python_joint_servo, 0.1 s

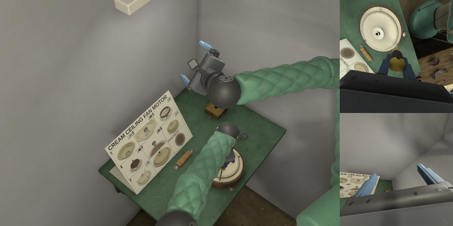R joints 157 14 -102 83 -99 95 -151, 660 40 1617, 89 -35 -31, -2 -69 72, 110. L joints 151 23 -124 122 -41 66 130, 523 -6 1094, 0 0 -100, -86 51 0, 31. Torso joints 500. Camera 117 604 2392, 46 -39 -80, -68 -73 -4
right.servo_j([2.738, 0.236, -1.787, 1.455, -1.733, 1.665, -2.640])
right.gripper.move(0.110)
left.servo_j([2.641, 0.395, -2.161, 2.128, -0.708, 1.143, 2.261])
left.gripper.move(0.031)
torso.move(0.500)

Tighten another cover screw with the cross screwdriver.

right.servo_j([2.737, 0.235, -1.788, 1.453, -1.733, 1.663, -2.640])
left.servo_j([2.603, 0.410, -2.133, 2.133, -0.744, 1.154, 2.217])
left.gripper.move(0.020)
